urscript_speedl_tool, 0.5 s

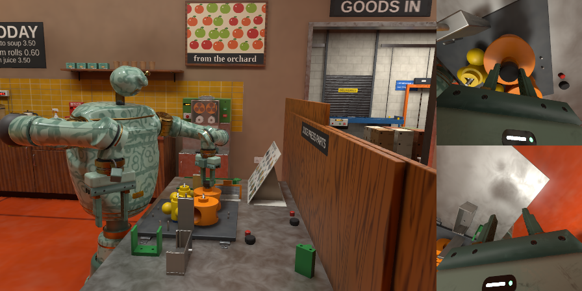R -261 318 745, -1 100 -1, -76 -1 -65, 54. L -41 401 1351, 0 100 1, 79 0 -62, 38. Base. Camera 1418, 0 17 99, 100 -2 0

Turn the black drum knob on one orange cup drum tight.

speedl(in_tool([0.000, 0.000, 0.000, 0.00, 0.00, 0.00]), a=5) # right
rq_move(129) # right
speedl(in_tool([0.000, 0.000, -0.002, 0.01, 0.00, 1.94]), a=5) # left
rq_move(255) # left
set_base([0.000, 0.000, 0.000])
